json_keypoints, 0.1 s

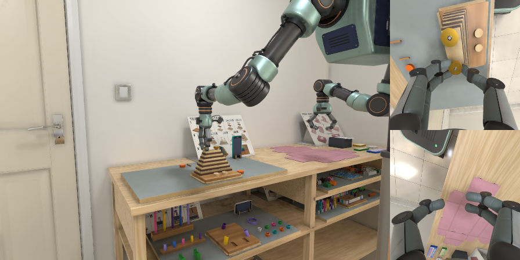R 422 -228 192, 0 0 -100, 87 50 0, 35, tips 0 -26 130, 12 26 131, -12 25 131. L 432 448 149, 0 0 -100, -100 9 0, 16, tips 0 20 144, 12 -15 146, -12 -11 146. Base. Camera -496 835 326, 93 -34 -10, -34 -94 -2
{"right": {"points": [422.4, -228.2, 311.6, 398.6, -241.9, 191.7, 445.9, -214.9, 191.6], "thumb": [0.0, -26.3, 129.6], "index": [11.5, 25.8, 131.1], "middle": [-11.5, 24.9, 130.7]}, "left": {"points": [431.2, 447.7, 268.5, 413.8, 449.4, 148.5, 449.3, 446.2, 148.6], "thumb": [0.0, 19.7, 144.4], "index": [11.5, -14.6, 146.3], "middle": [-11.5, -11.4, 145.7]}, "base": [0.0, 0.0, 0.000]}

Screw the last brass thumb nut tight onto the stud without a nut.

{"right": {"points": [422.1, -229.0, 311.6, 398.3, -242.6, 191.6, 445.7, -215.5, 191.6], "thumb": [0.0, -26.2, 129.6], "index": [11.5, 25.3, 131.0], "middle": [-11.5, 24.9, 130.6]}, "left": {"points": [430.5, 447.1, 269.2, 420.2, 448.1, 149.2, 441.1, 446.4, 149.2], "thumb": [0.0, 5.7, 138.9], "index": [11.5, -1.6, 141.3], "middle": [-11.5, -0.9, 141.2]}}
